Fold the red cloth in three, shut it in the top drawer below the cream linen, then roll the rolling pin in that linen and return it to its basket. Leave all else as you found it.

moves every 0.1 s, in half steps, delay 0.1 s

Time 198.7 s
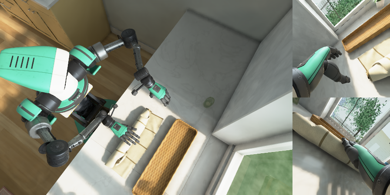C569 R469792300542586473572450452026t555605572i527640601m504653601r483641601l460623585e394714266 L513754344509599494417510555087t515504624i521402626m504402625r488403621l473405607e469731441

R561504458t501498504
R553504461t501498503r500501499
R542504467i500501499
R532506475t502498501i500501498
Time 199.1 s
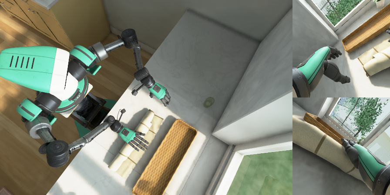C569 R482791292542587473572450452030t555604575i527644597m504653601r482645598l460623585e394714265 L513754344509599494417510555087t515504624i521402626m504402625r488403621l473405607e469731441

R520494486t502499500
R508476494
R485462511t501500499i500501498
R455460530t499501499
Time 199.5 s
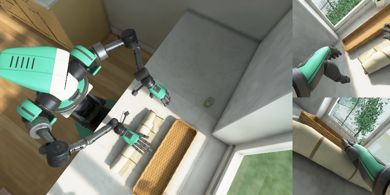C569 R486789288541587473573451452031t556602576i527642599m504653601r482645598l460623585e393714265 L513754344508599495417510555087t515504624i521402626m504402625r488403621l473405607e469731441

R438472541t499501499
R438488541t499501499
R450498533i500502497
R464500527
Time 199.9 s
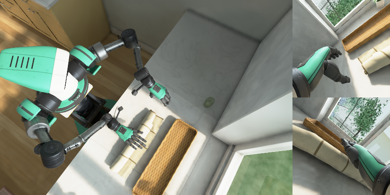C569 R476784295542587473572450452029t556603575i527641600m504653601r482645598l460623585e390709264 L513754344509599494417510555087t515504624i521402626m504402625r488403621l473405607e469731441

R477500517 L500500500
hold
hold
hold
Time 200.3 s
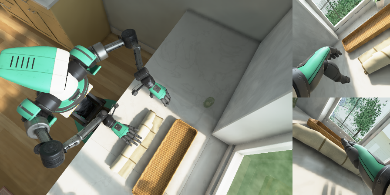C569 R471784299542587473573450452029t555604575i526641600m504653601r482645598l460623585e390709265 L513754344508599495417510555087t515504624i521402626m504402625r488403621l473405607e469731441

hold
hold
R496512502 Lt500503501i500497500m500497500r500496500l499495498
R493524505 Li500496500m500496500l499494497
R493536505 Lt500502500
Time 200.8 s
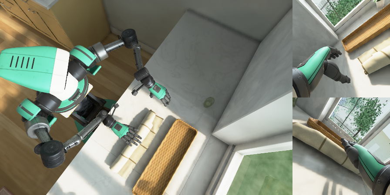C569 R470785299541587473573450452029t555604575i526641600m504653601r482645598l460623585e391709265 L513754344509599495417510555091t515507625i521400626m504401625r488400622l472403606e469731441

R495538503
R496536502
R500526500
R509516492
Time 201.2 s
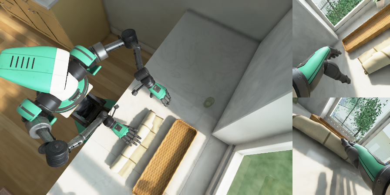C569 R470792300542587473572450452029t555604575i526643598m504653601r482645598l460623585e393713266 L513754344508599495417510555094t515507624i521398626m504399625r488399621l472402606e469731441

R522510484i501501498
R538506472i501502497
R550504464
R560500459l500498501
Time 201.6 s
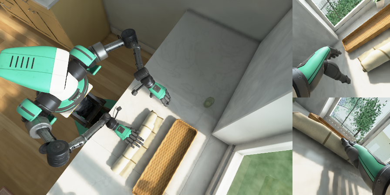C569 R475793296542586472572450453029t555604573i526644597m504653601r482645598l460623585e394714266 L513754344509599495417510555094t515507624i521398626m504399625r488399621l472402606e469731441

R564500455i501501498l500499500
R566500454i500501498
R564500455t501498503i500501498l500501500
R558502461i500501498
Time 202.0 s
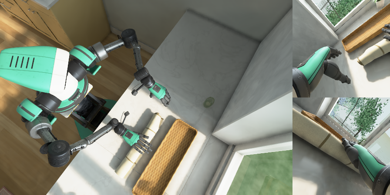C569 R488792288542587473572450452028t555605573i527642599m504653601r482645598l460622585e394716266 L513754344509599495417510555094t515507624i521398626m504399625r488399621l472402606e469731441

R550502464t501498503i500502497
R539504473
R528502480i500503497
R515494489
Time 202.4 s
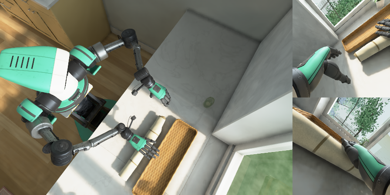C569 R497791282542587473573450452029t556603575i526641600m504653601r482645598l460623585e396718267 L513754344509599495417510555094t515507624i521398626m504399625r488399621l472402606e469731441

R504482495i500503497
R498460499i500502498
R493442499500500500500t500501499e483460496 L498500499
R481432491506500505500e467448490 L495502485
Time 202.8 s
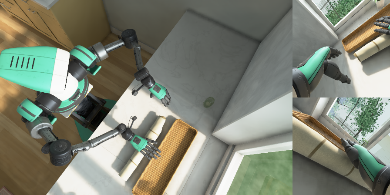C569 R498786280541587473573451452031t556603576i527644596m504653601r482645598l460623586e396716267 L513754344508599495417510555094t515507624i521398626m504399625r488399621l472402606e469731441

R470432479511500509500 L489506467497500500500
R459442465517498514500i500499500 L486514440496500502500
R456448456520498517500t501500500 L482516418493500502500
R452456455521498518500i500499501 L477522405492500501500
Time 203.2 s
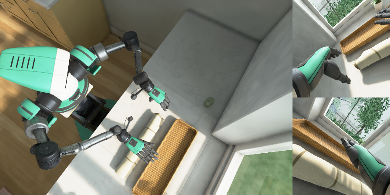C569 R492774276535591480576460449030t556604575i526644596m504653601r482645598l460623586e387706263 L511755336508599492417511554094t515507624i521398626m504399625r488399621l472402606e471732436

R453460456520498517500t499500500 L475522404492500501500
R458464463517500514500 L478520409492500501500e516502429
R464470466515500513500 L479518415493500499500
R470476474514500512500 L482514429493500499500
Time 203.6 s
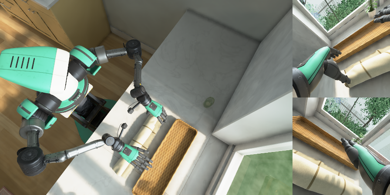C569 R482766268525597492580475445030t555604575i526644597m504653601r482645598l460623586e374701257 L507760317507599487417513554094t515507624i521398626m504399625r488399621l472402606e476733422

R476480476511498509500 L485514442494500500500
R480484483508498507500 L490510457
R486486488506500505500 L492506469
R492492493 L495504485498500499500
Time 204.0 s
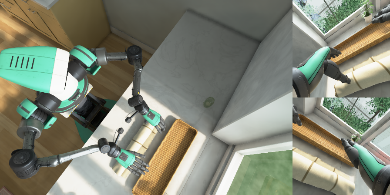C569 R477763263519598499582484445030t555604575i526644597m504653601r482645598l460623586e367700254 L504762305507599485417514553094t515507624i521398626m504399625r488399621l472402606e477734412

hold
hold
hold
hold
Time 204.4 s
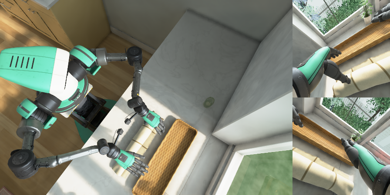C569 R477762263518598500582485444030t555604575i526644597m504653601r482645598l460623586e366700254 L504763304507598484417515553094t515507624i521398626m504399625r488399621l472402606e477735410

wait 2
Rt511492504i499495505m500498503
Rt523468520i497485515m500487512r501495506l500499501
Rt514438538i496476520m500473519r503484514l503494506
Rt479415545i496470521m500466517r504477517l507490511
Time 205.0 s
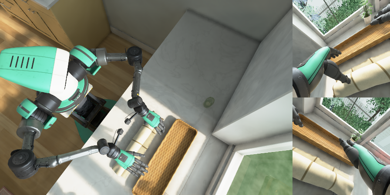C569 R477762263518598500582485444034t567594580i525638603m504649606r482644599l460623586e367700254 L504763304507598484417515553094t515507624i521398626m504399625r488399621l472402606e477735410

Rt441415529m500471511r504471516l509488511
Rt447446511i499487506m500481505r502479510l508486511
Rt469472498m500490502r501487505l505492506
Rl502496503
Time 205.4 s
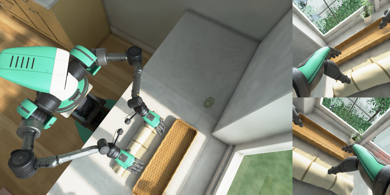C569 R477762263518598500582485444096t527498626i521608623m504611625r487612620l470609599e367700254 L504763304507598484417515553094t515507624i521398626m504399625r488399621l472402606e477735410

Rt495496499l501499501
hold
hold
hold
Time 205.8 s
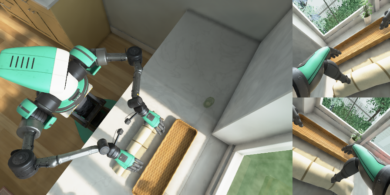C569 R477762263518598500582485444096t516488623i521606624m504607625r487607621l472604602e367700254 L504763304507598484417515553094t515507624i521398626m504399625r488399621l472402606e477735410

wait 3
Ri500498501
Rt517510503i500505498m500503500
Rt546536498i502520490m500516497r499507498l499502499
Rt558566480i504528483m500532489r498520492l496506496
Rt538585460i505529477m500537481r497525487l492512490
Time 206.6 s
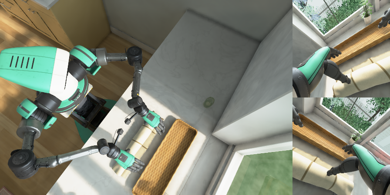C569 R477762263518598500582485444095t549509624i522619618m504618624r487612620l471606601e367700254 L504763304507598484417515553094t515507624i521398626m504399625r488399621l472402606e477735410

Rt498580455i503520482m500524485r496526482l491514488
Rt481551468i502511489m500511491r497517486l492513487
Rt481523486m500507494r498511490
Rt490507497i500501498m500505495
